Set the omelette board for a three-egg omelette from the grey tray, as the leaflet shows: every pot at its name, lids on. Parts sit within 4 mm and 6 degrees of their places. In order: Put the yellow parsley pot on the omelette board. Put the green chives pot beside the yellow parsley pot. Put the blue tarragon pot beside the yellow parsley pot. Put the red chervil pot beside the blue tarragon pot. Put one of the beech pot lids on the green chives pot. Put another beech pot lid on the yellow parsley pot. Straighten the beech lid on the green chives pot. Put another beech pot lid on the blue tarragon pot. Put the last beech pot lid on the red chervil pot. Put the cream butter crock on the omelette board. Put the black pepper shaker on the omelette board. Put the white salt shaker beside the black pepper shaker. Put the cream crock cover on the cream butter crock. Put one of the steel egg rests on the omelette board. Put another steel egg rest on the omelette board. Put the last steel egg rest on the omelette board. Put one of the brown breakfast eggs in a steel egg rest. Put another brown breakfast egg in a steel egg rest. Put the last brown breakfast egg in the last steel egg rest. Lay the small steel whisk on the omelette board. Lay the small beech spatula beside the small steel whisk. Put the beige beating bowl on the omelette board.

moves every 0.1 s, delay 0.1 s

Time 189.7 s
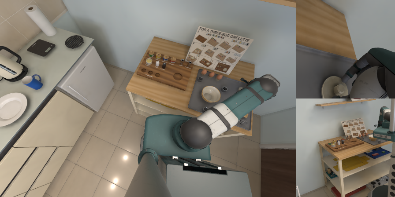C567 R706710360500600500585500552017t515524624i516570625m506543574e622605305

Rt500504500i500496500
Rt500504500i500496500
Rt500504500i500495500
Rt500504500i500495500
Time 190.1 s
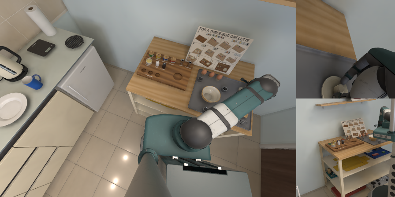C567 R706710360500600500585500552010t515529624i516565625m506543574e622605305

Rt500504500i500495500
Rt499504500i500495500
Rt500504499i500496499m500500499
Rt501508497i502491497m500500497
Rt501513495i502487495
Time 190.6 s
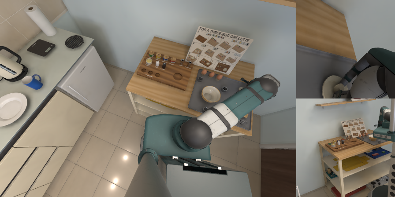C567 R706710360500600500585500552004t515533625i515560626m506543574e622605305

Rm500500497
Rt501514496i502487496m500500497
Rm500500497
Rm500500497
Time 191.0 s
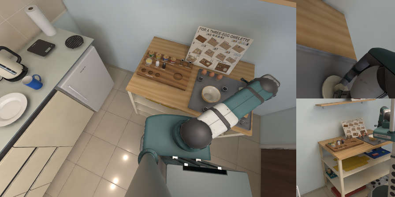C567 R706710360500600500585500552003t515534624i516559625m506544571e622605305

hold
R500499500i502487495m500500497
R500493500
R499484501m500500497
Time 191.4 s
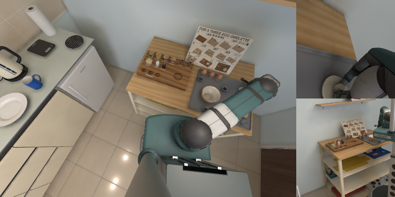C567 R706710360500600500585500552003t515534624i516559626m506544567e622605305

R492474503500499500500
R483469506500498500500m500501497
R469472511500496500500
R457478516500494500500
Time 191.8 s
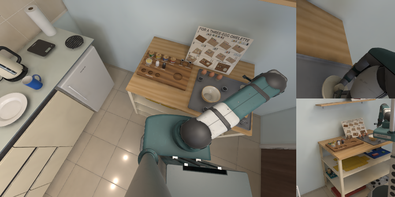C567 R703702361500600500585500553003t515534624i516559625m506544565e620595305

R451481518499493500500
R450482519499493501500
R449483519500493501500
R449484519500492501500
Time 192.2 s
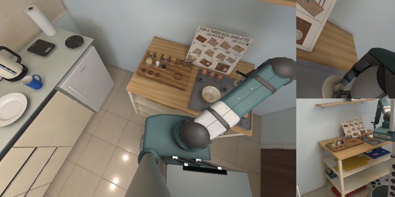C567 R683691368501600500579499561003t515534624i516559625m506545563e611578308

R449485520499492501500
R448487521500491501500
R447489521500491501500
R447491521500491500500
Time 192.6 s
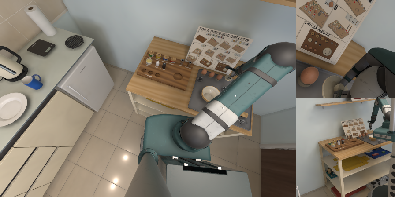C567 R662685376501600500571500570003t515534624i516559625m506545563e601567311

R447493520500491501500
R447494520500490501500
R446495521500490501500
R446497521500490500500
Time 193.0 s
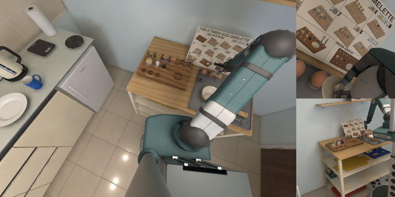C567 R640682383501600500561500579003t515534624i516559625m506545563e591561315

R446499521500489500500
R446499521500489501500
R446500521500490501500
R445502520500489501500
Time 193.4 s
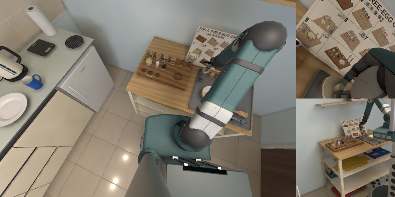C567 R617681392501600500548500588003t515534624i516559625m506545563e581558318

R445502520500489500500
R446503520500489500500
R446503520500489501500
R445504520500489501500t503514496i502488496
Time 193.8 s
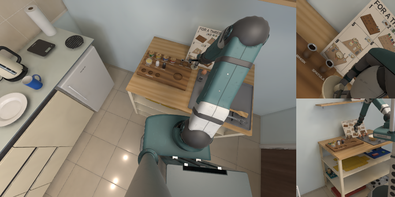C567 R595682400501600500533500594003t515534624i516559625m506545563e571558323

R445503520500490501500
R446503520500490500500
R446503519500489500500
R445503519500490500500
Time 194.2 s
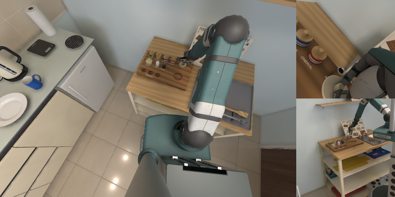C567 R575683407500600499520500598003t516534624i516559626m506545563e561560327

R445503519501490501500
R446503519501490500500
R446503519500490500500
R446503519500491501500
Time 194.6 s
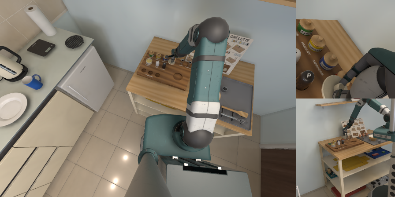C567 R550685416501600500502500600003t516534624i516559626m506545563e551564331

R446503519501491501500
R446503519501491500500
R447504518500491500500t501513496
R448505518500492501500
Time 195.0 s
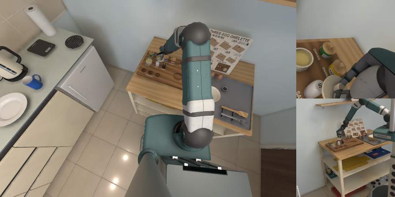C567 R530686423500600500490500600003t517534624i516559626m506545563e541570335

R453509516501493501500
R461513513501494501500
R475515508
R487513504
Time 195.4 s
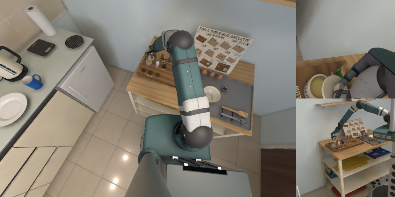C567 R508690431500600500478500598003t516534624i516559626m506545563e532580338

R495508501500499500500
hold
hold
R500499500
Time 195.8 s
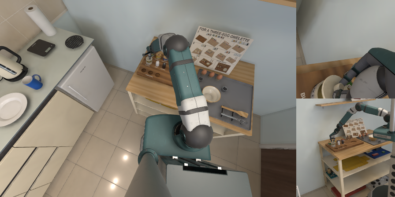C567 R505694432500600500477501597003t516534624i516559626m506545563e531584340

hold
R500502500
R500504500
R500506500
R501506500
